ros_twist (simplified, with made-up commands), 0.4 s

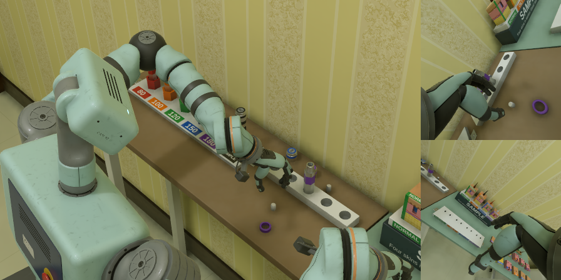R 317 -472 329, 0 0 -100, 100 0 0, 81, tips 13 -10 103, 18 89 104, 3 90 105. L 484 -11 80, 0 1 -100, -96 27 0, 38, tips 12 -14 104, 20 -64 105, 5 -65 105. Base. Camera -212 -875 1237, 39 63 -67, 82 -57 -5

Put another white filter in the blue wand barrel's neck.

right_twist: {linear: {x: 0.000, y: 0.001, z: 0.000}, angular: {x: 0.00, y: 0.00, z: 0.00}}
right_gripper: {position: 0.081}
right_thumb: {thumb_x: 0.000, thumb_y: 0.000, thumb_z: 0.000}
right_index: {index_x: 0.000, index_y: 0.000, index_z: 0.000}
right_middle: {middle_x: 0.000, middle_y: 0.000, middle_z: 0.000}
left_twist: {linear: {x: -0.002, y: -0.006, z: -0.074}, angular: {x: -0.02, y: 0.01, z: 0.01}}
left_gripper: {position: 0.038}
left_thumb: {thumb_x: 0.000, thumb_y: 0.000, thumb_z: 0.000}
left_index: {index_x: 0.000, index_y: 0.000, index_z: 0.000}
left_middle: {middle_x: 0.000, middle_y: 0.000, middle_z: 0.000}
cmd_vel: {linear: {x: 0.000, y: 0.000}, angular: {z: 0.000}}
